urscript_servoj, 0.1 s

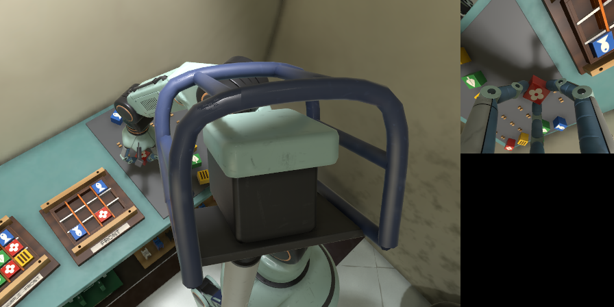R joints -14 22 111 -4 40 -10, 433 107 99, 1 -1 -100, 89 45 1, 35, tips 0 -24 146, 22 12 146, -23 13 146. Torso joints 285. Base. Camera -106 386 1132, 32 -41 -85, -64 -76 12
servoj([-0.2427, 0.3826, 1.9375, -0.0623, 0.6897, -0.1781])
rq_move(193)
set_thumb([0.000, -0.024, 0.146])
set_index([0.022, 0.012, 0.146])
set_middle([-0.023, 0.013, 0.146])
set_torso([0.285])
set_base([0.000, 0.000, 0.0000])

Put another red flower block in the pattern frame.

servoj([-0.3670, 0.3992, 1.9150, -0.0704, 0.7082, 0.1334])
rq_move(219)
set_thumb([0.000, -0.018, 0.144])
set_index([0.013, 0.008, 0.142])
set_middle([-0.014, 0.008, 0.142])
